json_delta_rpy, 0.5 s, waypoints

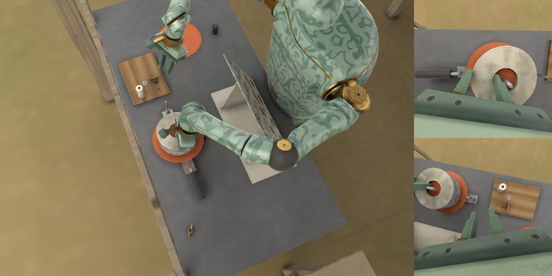R 560 -156 223, 33 14 -93, 42 -91 1, 25. L 605 96 128, 26 -6 -96, -23 -97 0, 46. Base. Camera 693 518 1276, -15 -33 -93, -93 38 2

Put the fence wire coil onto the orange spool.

{"right": {"position": {"x": 1.1, "y": 0.0, "z": -0.7}, "rotation": {"roll": 0.0, "pitch": 0.1, "yaw": 0.0}}, "left": {"position": {"x": 4.8, "y": -3.8, "z": -1.5}, "rotation": {"roll": 0.0, "pitch": -0.6, "yaw": 0.7}, "grip": 0.33}}
